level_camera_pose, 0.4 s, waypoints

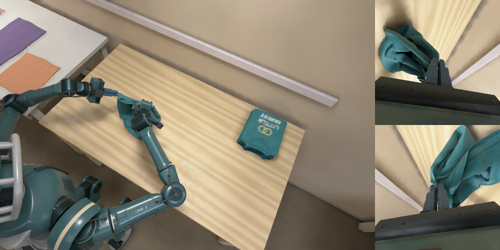R -177 873 554, -9 63 77, -34 71 -62, 4. L -335 874 630, 72 62 32, 34 -70 62, 4. Base. Camera 1844, 3 89 46, 100 -3 0
R456718389491563577466571438004 L416718407572562532534430562004 B500500500

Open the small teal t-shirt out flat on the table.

R460727396486577562460553425000 L421727416562576520541447574006 B501500500
